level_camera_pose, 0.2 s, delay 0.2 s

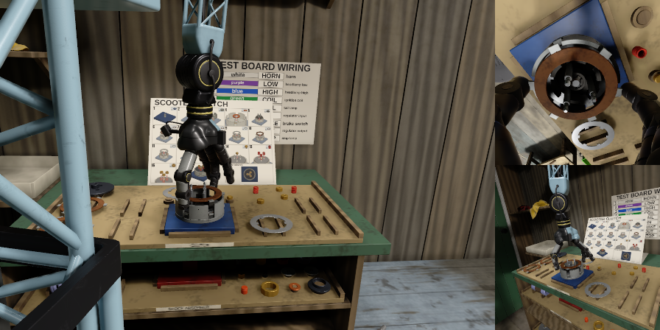R -102 309 838, 1 100 2, 40 -2 92, 116, tips 0 -72 176, 30 106 170, 0 67 178, -30 105 171. Camera 405, 1 28 96, 100 -4 0
R474577459501600502540498592116t500500500i500500500m500500500r500500500

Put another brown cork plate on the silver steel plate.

R474580459501600502540498592101t500504501m500495501
